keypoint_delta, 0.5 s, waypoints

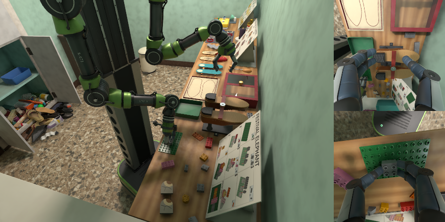R -48 831 697, 1 100 5, 33 -5 94, 25, tips 0 -20 144, 12 22 146, -12 22 146. L 278 579 988, -1 100 0, 92 1 -38, 58, tips 0 38 145, 12 -37 147, -12 -37 147. Base. Camera 869, -5 66 75, 100 8 0

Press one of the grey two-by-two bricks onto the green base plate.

R500508502502498515492500487t500527488i500475490m500475490 L500500500504500498496500502t500500501i500500500m500500500 B500500500
